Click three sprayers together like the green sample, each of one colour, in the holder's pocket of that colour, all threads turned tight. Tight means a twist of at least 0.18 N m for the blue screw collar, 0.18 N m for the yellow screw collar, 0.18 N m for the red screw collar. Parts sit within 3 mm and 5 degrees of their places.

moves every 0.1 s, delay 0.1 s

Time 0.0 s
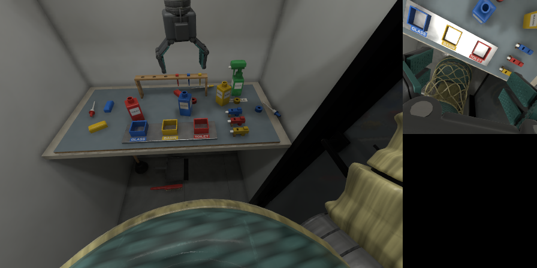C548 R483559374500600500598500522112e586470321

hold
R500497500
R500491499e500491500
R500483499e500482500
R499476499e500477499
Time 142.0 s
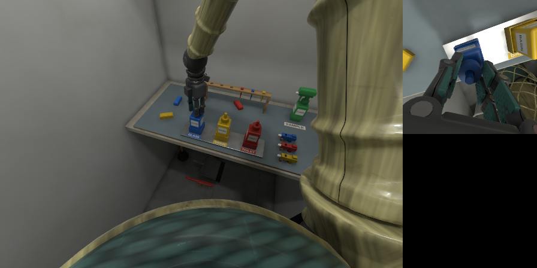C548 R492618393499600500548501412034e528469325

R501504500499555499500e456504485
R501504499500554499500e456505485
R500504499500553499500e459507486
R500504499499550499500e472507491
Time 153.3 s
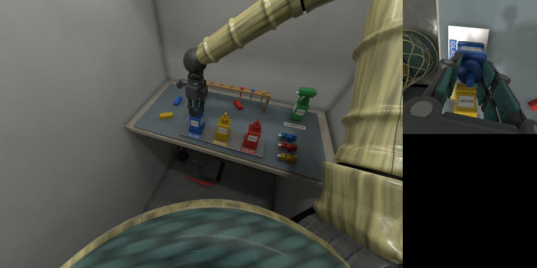C548 R492620393499600501562500578034e579494348

R500502499500557499500
R500502499500557500500e465476484
R500502499500557500500
R500502500499557499500e460480484
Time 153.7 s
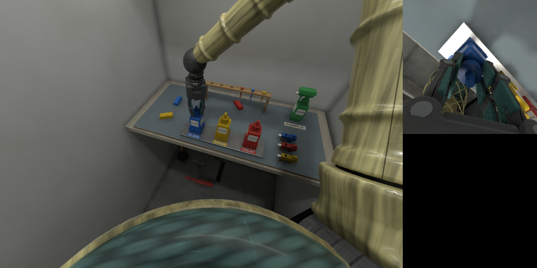C548 R492620393499600500600501504034e565483342

R500502500499557499500
R500502500500552499500e461485485
R500502499500540499500
R500502499500529500500
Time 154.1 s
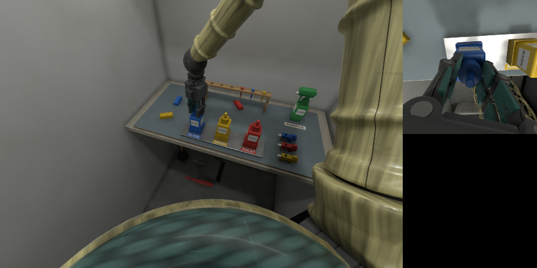C548 R492620393500600500571500429034e549475335

R500502500500522500500
R500502500500517499500
R500502500500516499500
R500502499500516500500
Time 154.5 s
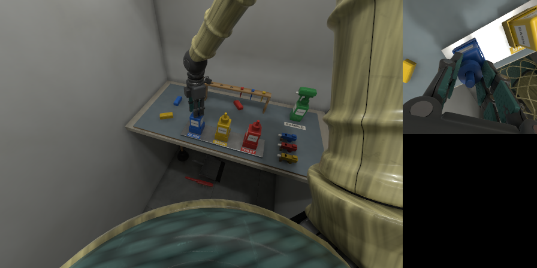C548 R492620394499600500541500409034e541472332

R500502499500516500500
R500500500500497500500
hold
R501500501500497500504
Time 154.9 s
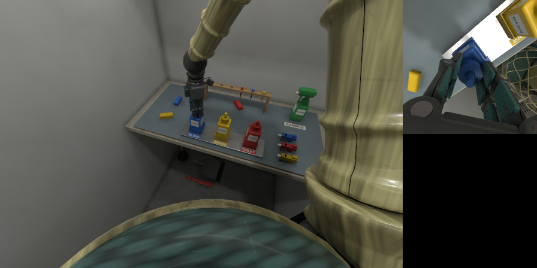C548 R492620393499600500529500404034e538471330

hold
R500500500
R500500500500498499518
hold
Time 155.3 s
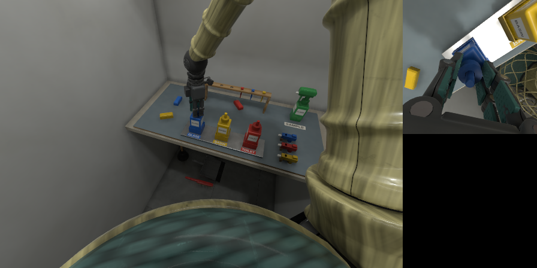C548 R492620394499600500531500405034e538471330

hold
R499500499500500500500
hold
hold
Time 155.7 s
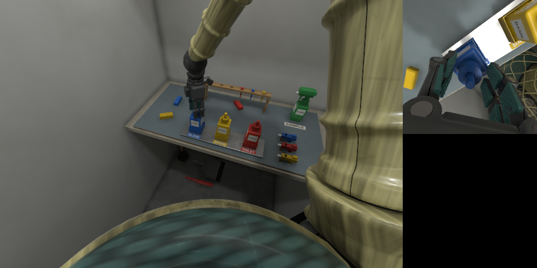C548 R492620393500600500532500405052e538472330

hold
R500499500500500500475
hold
R500500500
hold
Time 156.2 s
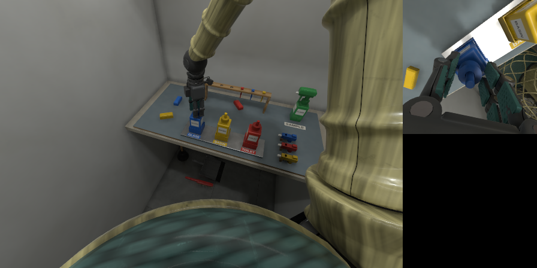C548 R492620393499600500532500405034e538472330

hold
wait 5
R500501500500501500500
R500501500500503500500
R500501500500504500500
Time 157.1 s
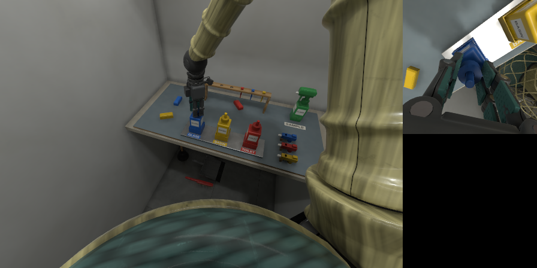C548 R492620394499600500531500405034e538471330

R499501500500504500500
R499501499500504500504
hold
R500501500
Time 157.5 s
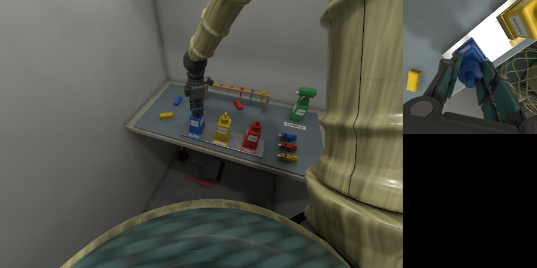C548 R492620393499600500526500403034e536471329

hold
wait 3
R500501500500503500500
R500501500500505500500e499500500
R500501500500505500500e498500500
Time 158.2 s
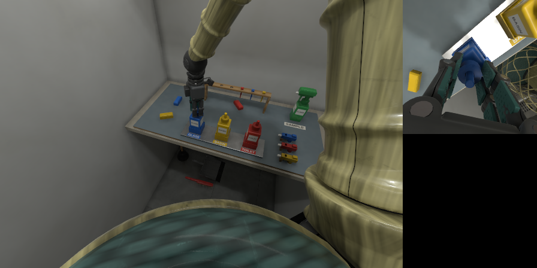C548 R492620393499600500524500403034e536471329

R500501500500505500500e497500500
hold
hold
R500501500500502500518
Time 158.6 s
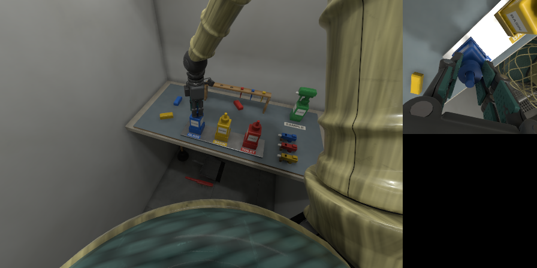C548 R492620393499600500520500402034e536471329

hold
R500500500
hold
hold
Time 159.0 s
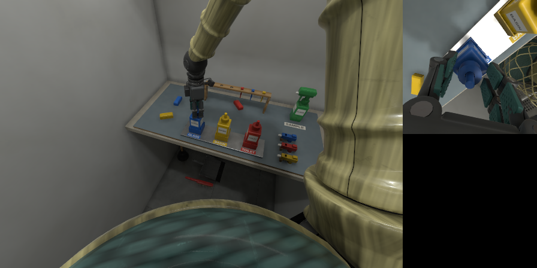C549 R492620393499600500518500402052e536471329

hold
R500489500
R501476500500500500504
R506466498500501499500
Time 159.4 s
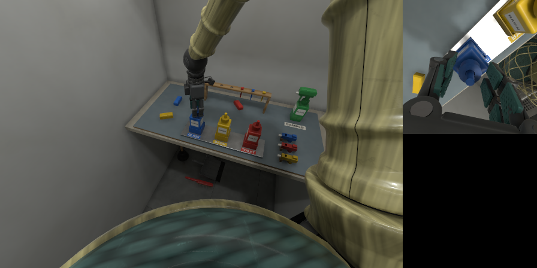C549 R492617393499600500518500402052e536470328

R515463495500502498500e517483477
R530473491499504498500e521484477
R545485487498507497500e520486478
R555494485499509496500e518487480
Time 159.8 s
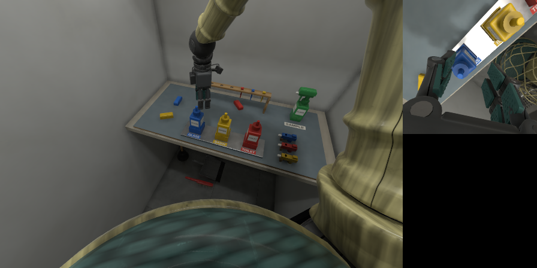C548 R502604391501600499513499401056e543463319

R557498483499509495500e516489481
R558499482499509495500e514490482
R559500483499509495500e512491483
R560500483499509494500e510492484
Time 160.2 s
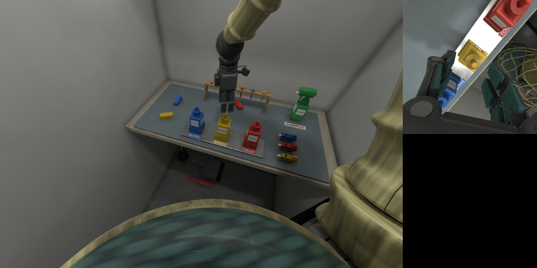C548 R527603383507600498500498400056e551458310

R560500483499509494500
R560500483499509494500
R559500483500509494500e507495487
R560501482500509494500
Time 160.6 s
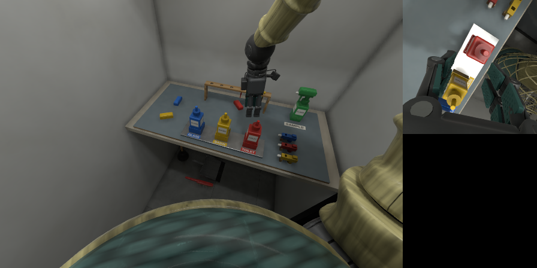C548 R553603376514599495486497401056e556455303

R560503482500509494500
R558510483500508494500e503500500
R556517484500507495500
R551528485500506496500
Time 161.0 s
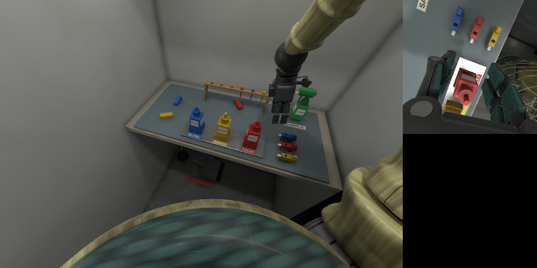C548 R578606368520598493473499404056e561453300

R546537487500505496500
R535543490500504496500e499520541
R525545491e500523543
R517538493500501498500e498521536
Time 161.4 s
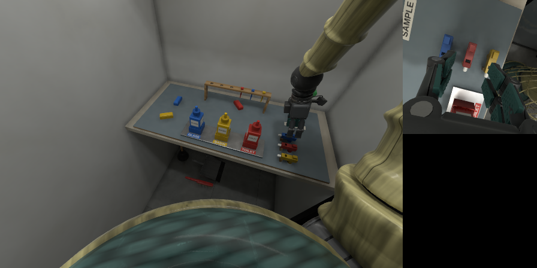C549 R596623362523597491466500406056e564460311

R510527496
R504513498
hold
hold
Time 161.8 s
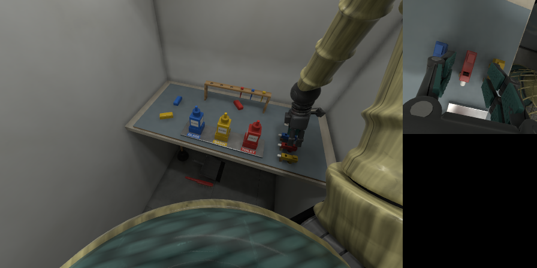C549 R600633361524597491466500406056e563467323

hold
R502510500501500500492
R505521499
R507527498
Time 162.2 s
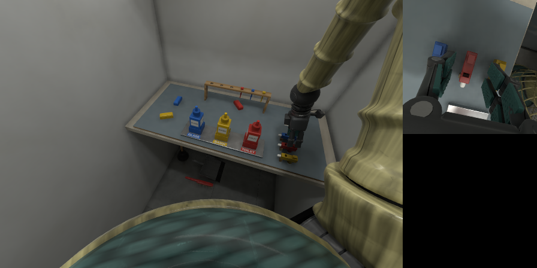C548 R600634361524597492466501406056e563468325

R507528498
R505522498
R503513498
R501505498
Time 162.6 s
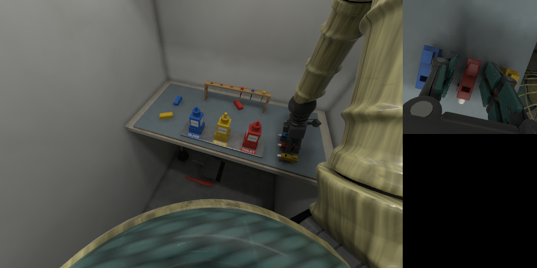C549 R603646360524597492466501406048e563476335

R500501499
hold
R500500500500500500460
R500500500500500500460
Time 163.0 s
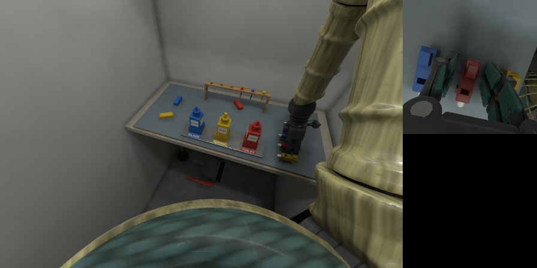C548 R604647360524597492466501406048e563477337

R499500500500500500460
R499500500500500500473
hold
hold
hold
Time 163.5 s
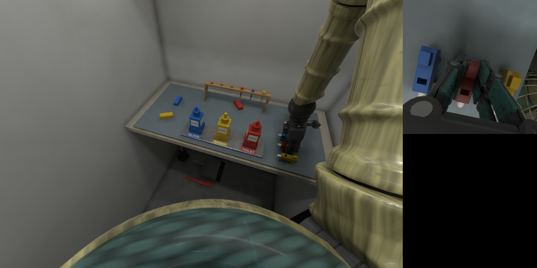C548 R604647360524597492466501406021e563477337

hold
R500489499
R500477500e508482478
R497465500
R494456500
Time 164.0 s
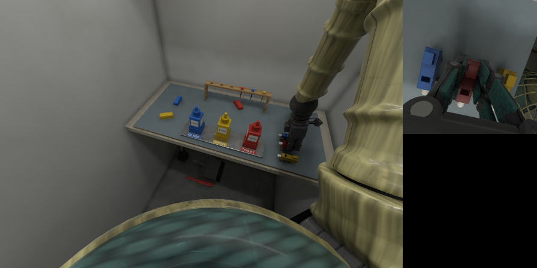C549 R604643360524597492466501406021e564474332

R486450503
R476448505e493470452
R466453506e488476458
R458460508
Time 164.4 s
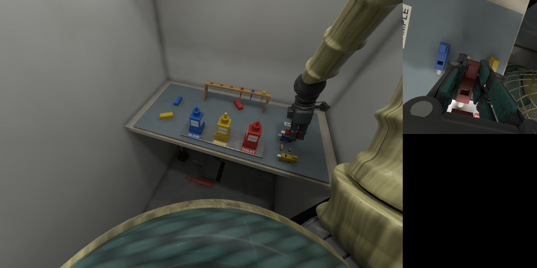C548 R598622361524597492466501406021e563460313

R452467510
R448471511e477490479
R448474511e480492483
R450476510e481494485
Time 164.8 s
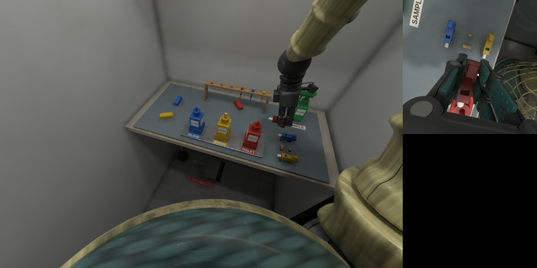C549 R578606365525597492466501406021e552453300

R458483508e484497491
R467491507e487500497
R479504505e491503506
R489513503
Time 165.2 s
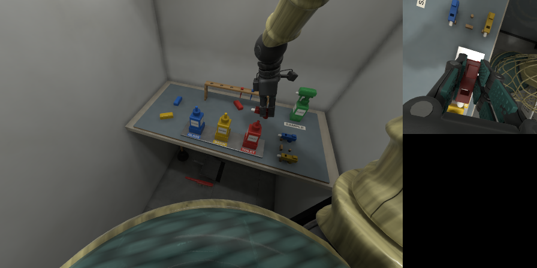C548 R560599369525597492466501406021e543452295

R496511501
hold
hold
hold
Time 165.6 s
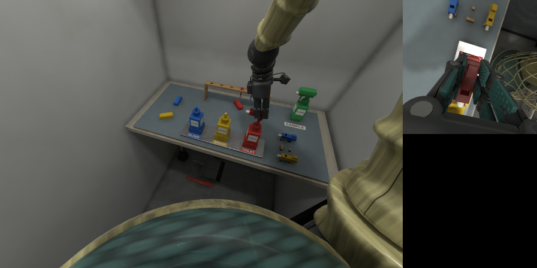C549 R557602369524597492466501406021e541453298

R500501500
R499505501
R498508501499500500500
R498509501
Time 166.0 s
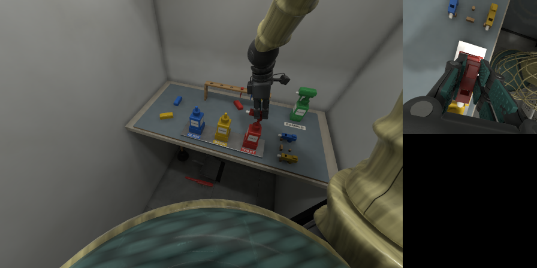C548 R557603369524597492466501406021e541453299

R499508500
R500505500
hold
hold
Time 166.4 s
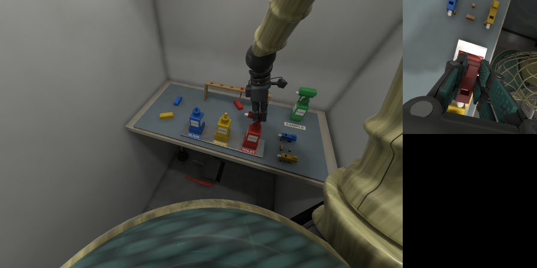C549 R557606370524597491466500406021e540455302

R500501500
R500506500
R499511499
R499512500
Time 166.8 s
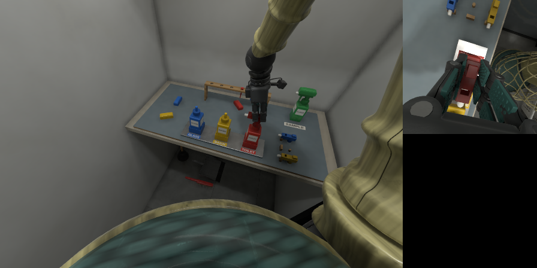C548 R557608370524597491466500406021e540455304

R500511500
R500513499
R501514500
R500511500
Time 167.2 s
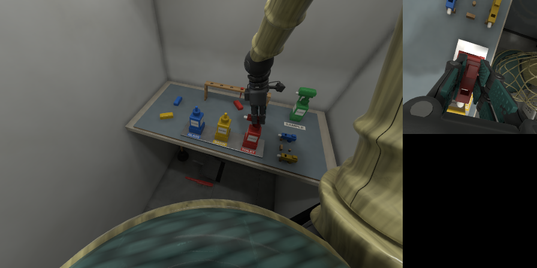C548 R557610370525597491466500406021e538456306

hold
hold
R501509500
R501507500
R501505500
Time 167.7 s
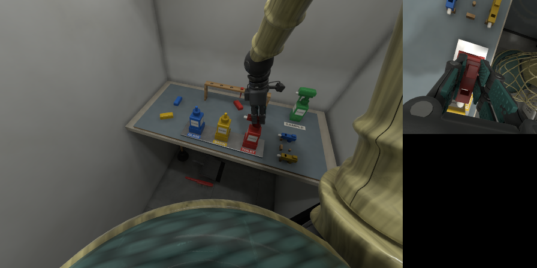C548 R557610370525597491466500406021e538456306

R501503500500500500517
hold
hold
hold
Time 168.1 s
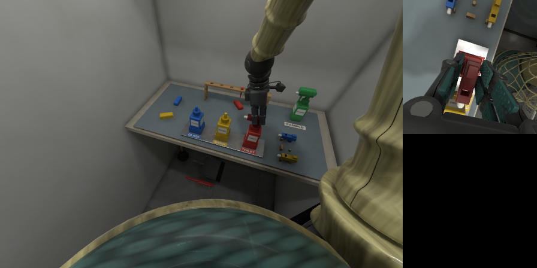C548 R557611370524597491466500406038e538456306

hold
hold
hold
R500488500
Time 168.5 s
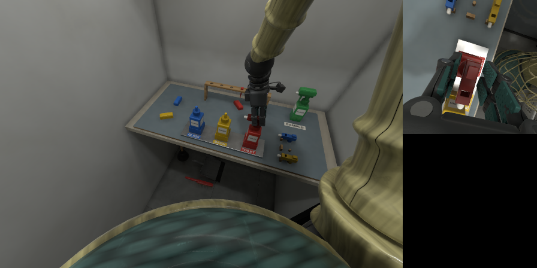C548 R557611370524597491466500406038e538456306

R500475499e507491479
R500467498e510488473
R503467498500501500518e511488472
R510479496501501502500e515491479
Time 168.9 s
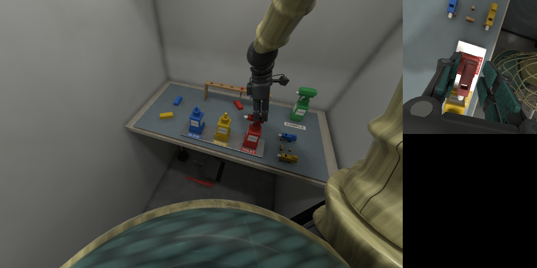C548 R557602369524597491466500406038e541453299

R518497490501500503500e522495488
R528515483501500505500
R536526478502500506500
R541532476503500507500
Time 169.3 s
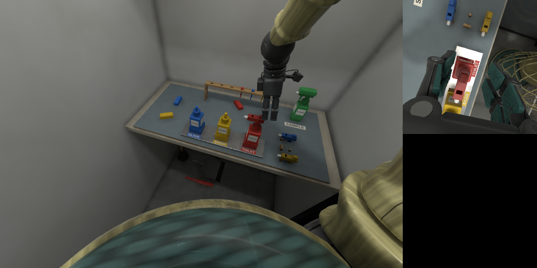C548 R565599365520598493465500406056e551450292

R544534474503500507500
R544534473503500507500e557510504
R544535473503500507500
R541535476502500507500
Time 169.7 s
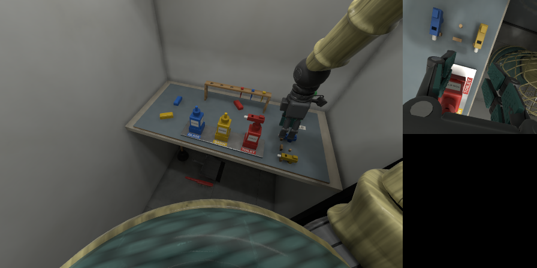C549 R583614354508600497465500406056e573453294

R535534479502500506500
R522530486
R510523494501500500500
R502513499
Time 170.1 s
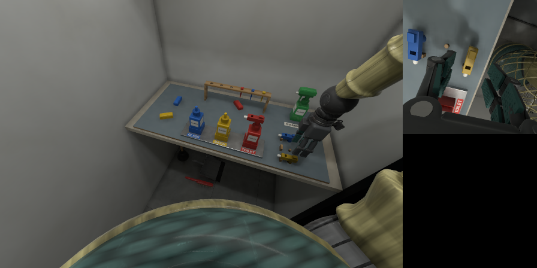C548 R597629345499600500465500406056e593461297

R499504500
R500500499500500500500
R500499499
R499501500500500500492
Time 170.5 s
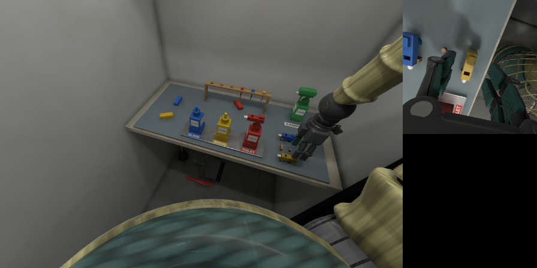C548 R599632344499600501465500406056e594462301

R499510500
R500520499
R500527500
R500529500
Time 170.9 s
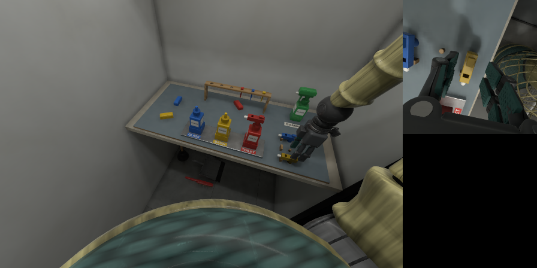C548 R599637344499600500465500406048e595465306

R500522499
R499513499
R499505499
hold
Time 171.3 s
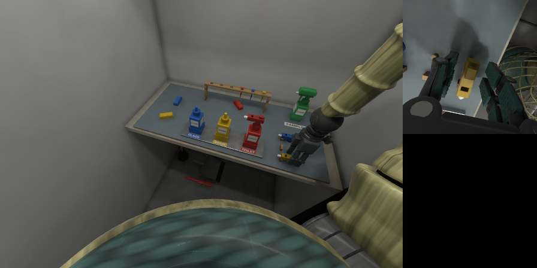C549 R599646344499600500465500406048e594471317

hold
R500500500500500500460
R500500500500500500460
R500500500500500500460
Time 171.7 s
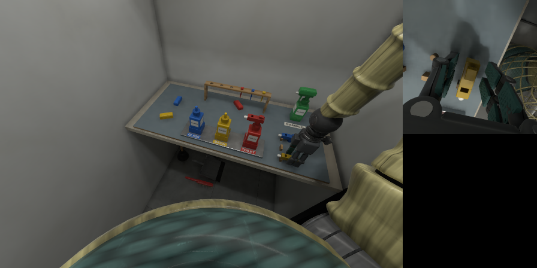C548 R599647344499600500465500406040e594472318

R499500500500500500470
hold
hold
hold
hold
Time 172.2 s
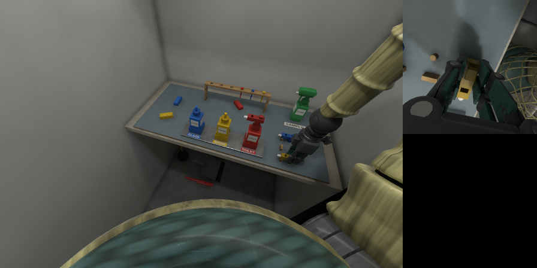C548 R599647344499600500465500406021e594472318

R500489500e504492486
R500476500e504484471
R499462499e500476457
R496453500e497472448
